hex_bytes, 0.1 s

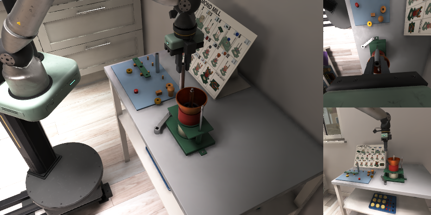R 62 546 728, 0 100 0, 90 0 43, 17. Camera 806, -1 71 71, 100 1 0

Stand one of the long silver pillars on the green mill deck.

7FF8038D9800800800FF5
